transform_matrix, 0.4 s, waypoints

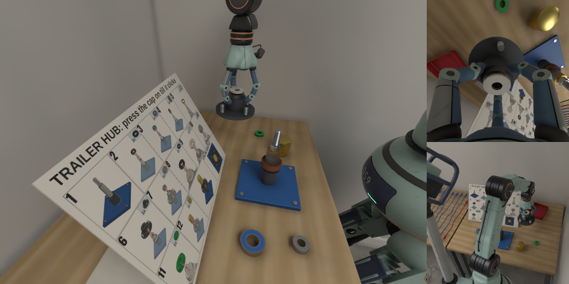R 462 -111 184, 0 0 -100, -40 92 0, 47, tips 0 -32 145, 25 16 145, -29 17 146. Base. Camera 412 484 418, 17 -81 -56, -98 -21 1
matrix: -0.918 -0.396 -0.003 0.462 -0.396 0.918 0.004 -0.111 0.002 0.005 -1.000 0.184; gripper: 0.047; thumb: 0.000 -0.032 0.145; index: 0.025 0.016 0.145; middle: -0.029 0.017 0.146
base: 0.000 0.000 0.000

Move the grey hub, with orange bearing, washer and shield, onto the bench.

matrix: -0.918 -0.396 0.006 0.511 -0.396 0.918 -0.003 -0.179 -0.004 -0.005 -1.000 0.104; gripper: 0.033; thumb: 0.000 0.007 0.124; index: -0.017 -0.010 0.111; middle: 0.016 -0.013 0.109
